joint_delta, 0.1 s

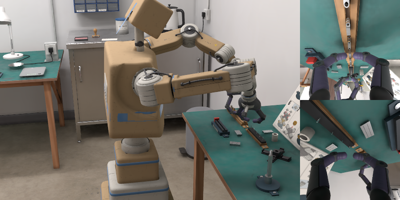R joints 105 20 -101 90 -59 2 22, 502 -83 52, 28 33 -90, -77 64 0, 13, tips 0 -15 130, 0 15 130. L joints 111 8 -128 70 -33 36 -12, 505 61 25, 0 -43 -90, 100 0 0, 13, tips 0 15 130, 0 -14 130. Torso joints 385. Base. Camera -156 -1520 729, 14 93 -35, 99 -16 -2

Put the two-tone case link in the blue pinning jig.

R500500500500500500500499t500500500i500500500 L500500500500500500500494t500495500i500505500 B500500500
